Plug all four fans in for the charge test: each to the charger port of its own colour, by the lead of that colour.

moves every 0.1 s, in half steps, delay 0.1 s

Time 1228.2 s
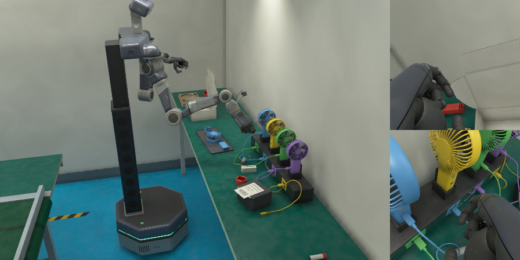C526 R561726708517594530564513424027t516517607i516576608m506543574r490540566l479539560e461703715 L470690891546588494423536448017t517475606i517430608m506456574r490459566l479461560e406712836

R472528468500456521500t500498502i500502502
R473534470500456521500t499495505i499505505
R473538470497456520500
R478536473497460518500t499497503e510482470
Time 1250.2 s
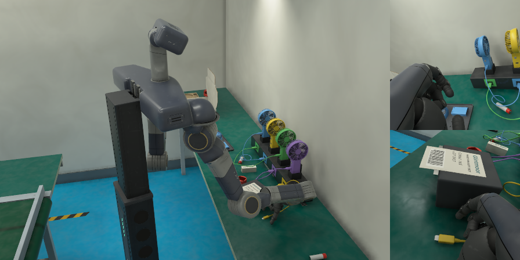C526 R569762576459591491478500598051t515502625i515594625m506543574r490541564l478540557e535703517 L496690682546588505438536430017t517475606i517430608m506456574r490459566l479461560e448712614

Rt501512485i501487482
Rt500511484i501490486
Rt500508488i501491495
Rt501511494i501490499
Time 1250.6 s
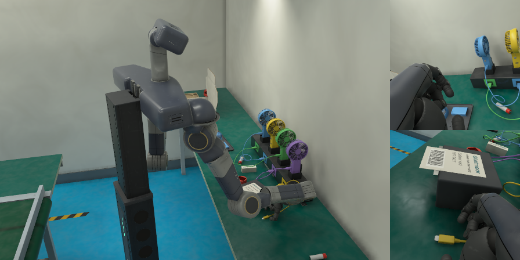C526 R569762576459591491478500598031t516515612i516578609m506543574r490541566l479539559e534703517 L496690683546588505438536430017t517475606i517430608m506456574r490459566l479461560e448712614

Ri501489500
Rt502510499i501495499
Rt500501500i500499499
Rt500500499i501496498m500500499r500500498l500500499
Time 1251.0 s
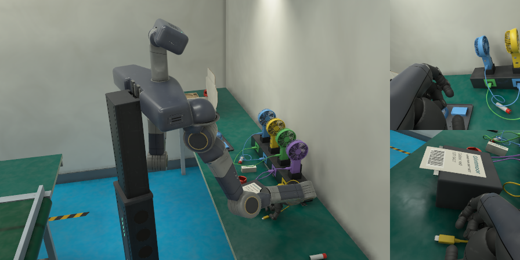C526 R569762576459591491478500598014t517525606i517566608m506543574r490541566l479539559e534703517 L496690682546588505438536430017t517475606i517430608m506456574r490459566l479461560e448712614

Rt500499500i500498500m500500501r500499500l500500501
Rt500503500i500499501
Rt500501500i500499500m500500501r500500501l500500501
Rt500506498i501493497m500500498r500501498l500500498
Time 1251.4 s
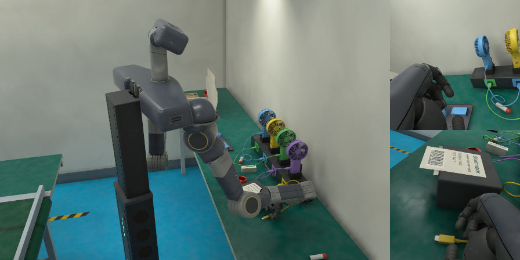C526 R569762576459591491478500598012t517527606i518565608m506543574r490540566l479539560e535703517 L496690682546588505438536430017t517475606i517430608m506456574r490459566l479461560e447712614

Rt500501500i500498500m500501500r500501500l500500499
Rt501506499i501496499m500500498r500500498l500500498
Rt500499501i499504502m500500501r500500501l500500501
Rm500500501
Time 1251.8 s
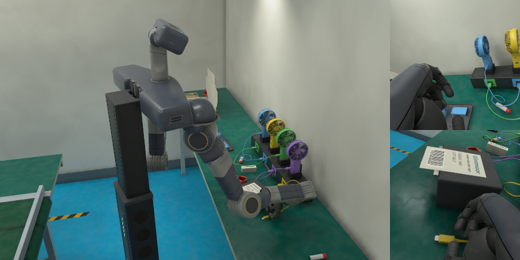C526 R569762576459591491478500598007t517530605i518561607m506543573r490541565l479539559e535703517 L496690682546588505438536430017t517475606i517430608m506456574r490459566l479461560e447712614

Ri499504501
R498500501500498500500i500501500
R498500501500494500500
R498498501500488500500
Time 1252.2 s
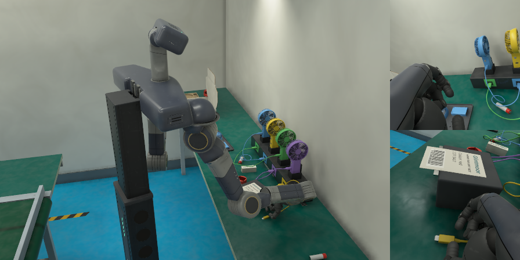C526 R569762576459591491478500597010t517529606i518565608m506543574r490541566l478539560e535702517 L496690682546588505438536430017t517475606i517430608m506456574r490459566l479461560e447712614

R498500501499480502500e531482508
R496504501499476502500
R496508501500474500500
R494512500500476500500
